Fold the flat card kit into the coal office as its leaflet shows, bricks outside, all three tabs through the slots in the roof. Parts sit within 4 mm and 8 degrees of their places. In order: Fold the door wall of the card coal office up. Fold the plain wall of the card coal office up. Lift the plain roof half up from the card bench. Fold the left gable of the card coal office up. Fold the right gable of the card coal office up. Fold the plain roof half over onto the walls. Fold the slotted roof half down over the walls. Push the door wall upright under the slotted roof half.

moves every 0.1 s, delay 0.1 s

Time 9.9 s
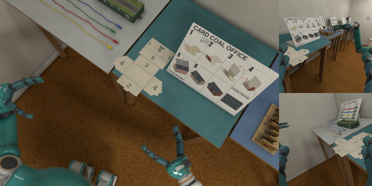C573 R521697265449507586584525548126t500425646i512574647m488574647e549759181 L399689303599508492493494400126t500575645i512426647m488426647e331758301

hold
R500498500 L500498500
R500493499e500495502 L500493499e494492497
R500486499e499489503 L500486499e491485495
R499480499e499483503 L499481499501500500500e492479494
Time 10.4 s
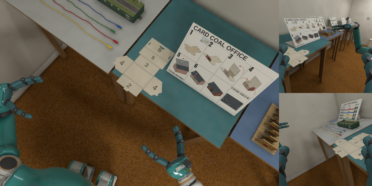C573 R521695264449507586584525548126t500425646i512574647m488574647e549758181 L399687303599507492493494400126t500575645i512426647m488426647e330757301

R500476499500500500500e500478502 L499476499e492475496
R500472500e502474503 L500472499e493470498
R500474500501500500500e501476502 L500474500e495474497
R500477499e500478501 L500477500e496476496
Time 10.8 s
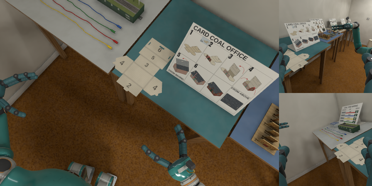C573 R521683264449507586584525548126t500425646i512574647m488574647e550748183 L399676302599508492493495400126t500575645i512426647m488426647e327745299

R500480499e499480500 L500479499e497479495
R499478499e499478500 L500478499e497478495
R500477499e499478500 L500477500501500500500e497477495
R500479500e498479500 L500479500e498478494
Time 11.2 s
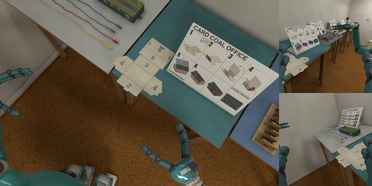C573 R521673264449506586584525549126t500425646i512574647m488574647e549738183 L399665302599507492492495400126t500575645i512426647m488426647e325734297

R500479500e498478499 L500479499e498478493
R500478499500500499500e498477498 L499478499e497477492
R500480499e497479497 L500480500e497478491
R500481500e496479496 L500481500e497479490
